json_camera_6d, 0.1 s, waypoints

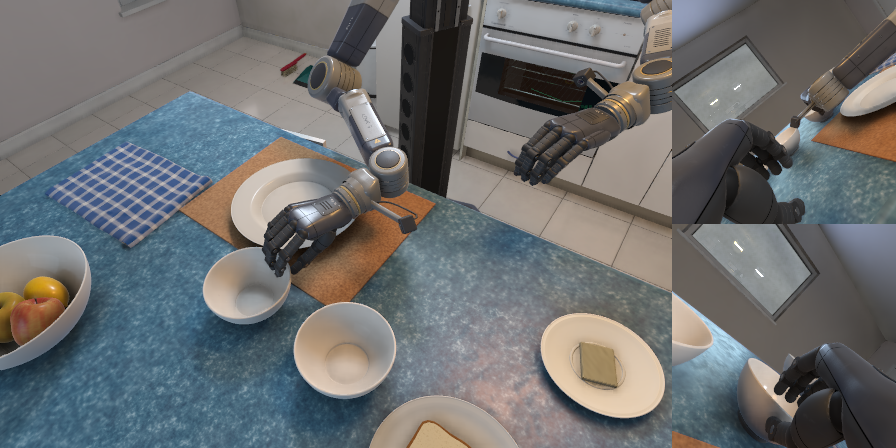R -79 71 707, -54 78 32, -61 -10 -79, 23, tips 15 28 124, 21 67 125, 4 67 125, -12 67 122, -28 69 109. L 331 -86 727, -46 77 45, 78 11 61, 34, tips 15 -22 125, 21 -71 125, 4 -71 125, -13 -72 122, -28 -73 109. Camera 1517, -8 -69 -72
{"right": {"position": [-0.079, 0.071, 0.707], "rotation": [0.585, 0.617, -0.525, -0.607, -0.096, -0.789], "gripper": 0.023, "thumb": [0.015, 0.028, 0.124], "index": [0.021, 0.067, 0.125], "middle": [0.004, 0.067, 0.125], "ring": [-0.012, 0.067, 0.122], "little": [-0.028, 0.069, 0.109]}, "left": {"position": [0.331, -0.086, 0.727], "rotation": [-0.418, -0.631, 0.653, 0.783, 0.114, 0.611], "gripper": 0.034, "thumb": [0.015, -0.022, 0.125], "index": [0.021, -0.071, 0.125], "middle": [0.004, -0.071, 0.125], "ring": [-0.013, -0.072, 0.122], "little": [-0.028, -0.073, 0.109]}}

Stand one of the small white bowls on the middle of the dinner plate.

{"right": {"position": [-0.083, 0.087, 0.719], "rotation": [0.575, 0.624, -0.530, -0.614, -0.099, -0.783], "gripper": 0.023, "thumb": [0.015, 0.029, 0.124], "index": [0.021, 0.068, 0.125], "middle": [0.004, 0.067, 0.125], "ring": [-0.012, 0.067, 0.122], "little": [-0.028, 0.068, 0.109]}, "left": {"position": [0.331, -0.087, 0.727], "rotation": [-0.419, -0.631, 0.653, 0.787, 0.107, 0.608], "gripper": 0.034, "thumb": [0.015, -0.023, 0.125], "index": [0.021, -0.071, 0.126], "middle": [0.004, -0.071, 0.125], "ring": [-0.013, -0.071, 0.122], "little": [-0.028, -0.073, 0.109]}}
